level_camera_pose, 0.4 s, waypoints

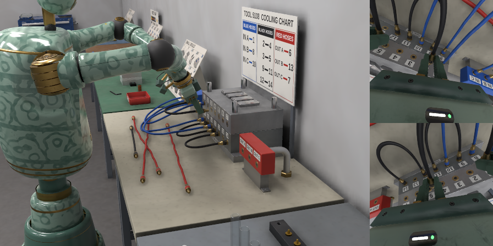R 37 503 1654, 42 88 20, -12 -16 98, 14. L 8 500 1775, 46 89 0, -33 18 93, 14. Base. Camera 656, -1 32 95, 100 4 0
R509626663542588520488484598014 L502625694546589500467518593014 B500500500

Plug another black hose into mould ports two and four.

R513631671540588527477481596000 L508631694547588492477521595000
